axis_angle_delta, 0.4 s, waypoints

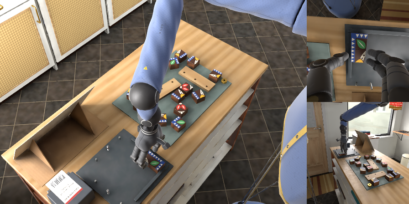R 595 25 61, 1 0 -100, 38 93 1, 52, tips 0 -38 177, 15 37 178, -15 37 178. Base. Camera 396 609 1189, 18 -58 -79, -95 -31 1

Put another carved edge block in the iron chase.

position: 2.5 -4.0 3.2; rotation: 0.02 0.06 1.00 3.6; gripper: 5.3; thumb: 0.0 0.0 0.0; index: 0.0 0.0 0.0; middle: 0.0 0.0 0.0
base: 0.0 0.0 0.0
